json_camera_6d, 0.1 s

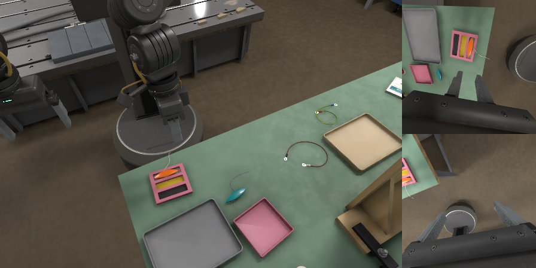R -367 -14 561, 2 62 79, -95 26 -18, 110. L -61 -5 596, 12 73 68, -30 -62 72, 30. Camera 602, -2 -62 -79
{"right": {"position": [-0.367, -0.014, 0.561], "rotation": [0.315, 0.743, -0.590, -0.949, 0.258, -0.182], "gripper": 0.110}, "left": {"position": [-0.061, -0.005, 0.596], "rotation": [-0.946, 0.289, -0.147, -0.303, -0.624, 0.720], "gripper": 0.030}}

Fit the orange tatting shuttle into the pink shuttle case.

{"done": true}
